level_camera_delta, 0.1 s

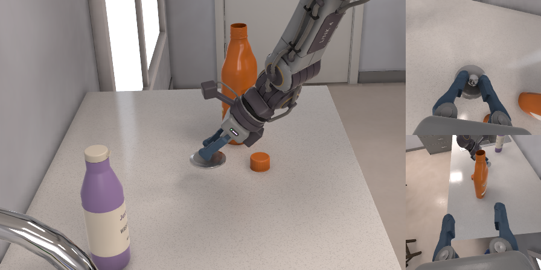R 103 324 1356, -3 61 -79, -99 -10 -4, 72. L -10 521 946, -68 72 16, 22 0 98, 19. Base. Camera 1511, -2 46 89, 100 4 0

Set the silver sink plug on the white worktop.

R500500500500500500500 L499500500500500500491 B457482500
